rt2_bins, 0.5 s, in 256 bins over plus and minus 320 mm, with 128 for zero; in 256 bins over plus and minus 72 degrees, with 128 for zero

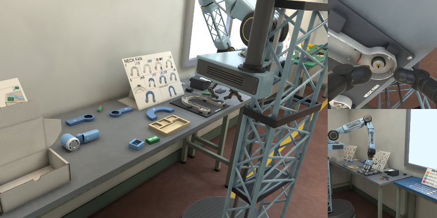R 432 -271 45, -17 12 -98, -69 -73 3, 29, tips 0 -27 158, 30 118 163, 0 26 160, -30 117 163. Base. Camera -572 961 626, 72 -57 -40, -59 -80 7

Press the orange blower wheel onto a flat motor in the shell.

0 146 82 133 122 119 153 178 128 127 128 128 129 127 128 129 128 128 129 127 128 128 128
